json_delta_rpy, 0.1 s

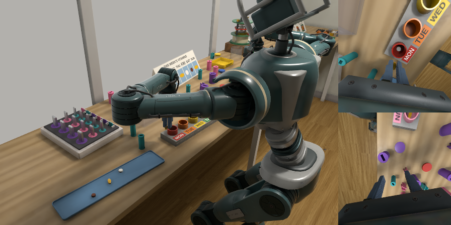R 301 -415 151, 0 0 -100, 94 34 0, 54. L 348 193 82, 0 0 -100, -97 -23 0, 10. Base. Camera -292 900 685, 58 -65 -50, -74 -67 0

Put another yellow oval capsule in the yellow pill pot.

{"left": {"position": {"x": 0.1, "y": -24.3, "z": -0.9}, "rotation": {"roll": -0.2, "pitch": 0.3, "yaw": -3.1}, "grip": 0.07}}
